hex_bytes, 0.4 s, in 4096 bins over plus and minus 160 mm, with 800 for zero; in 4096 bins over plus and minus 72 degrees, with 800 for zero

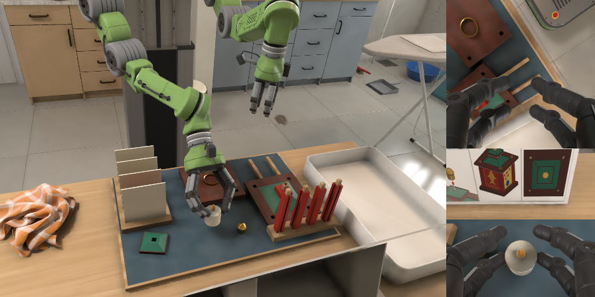R 28 586 569, 27 66 -70, -93 0 -36, 28, tips 18 -22 146, 18 22 147, -18 25 147, -18 -24 147. L 145 459 836, -3 100 -1, 30 2 95, 21, tips 18 19 146, 18 -19 146, -18 -19 146, -18 19 146. Base. Camera 679, 5 59 81, 100 -8 0

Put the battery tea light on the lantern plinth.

5A66A44B0800800800C6B8008008008008008008007E47F88008197FC800800800800800800D52800800800800800800800800800800800800800800800
